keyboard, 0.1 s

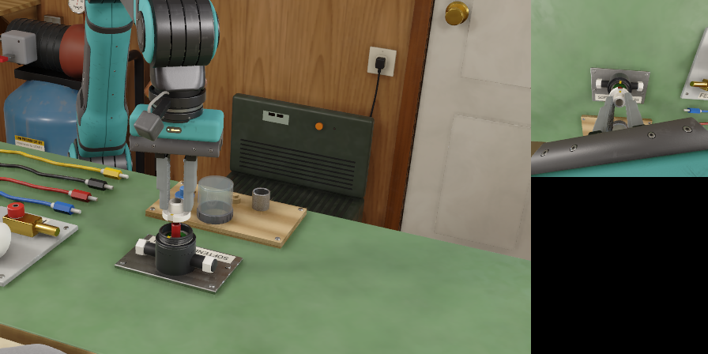R -90 460 907, 0 100 0, -100 0 7, 20. Camera 566, 2 42 91, 100 -6 0

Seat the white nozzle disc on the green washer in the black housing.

> x20
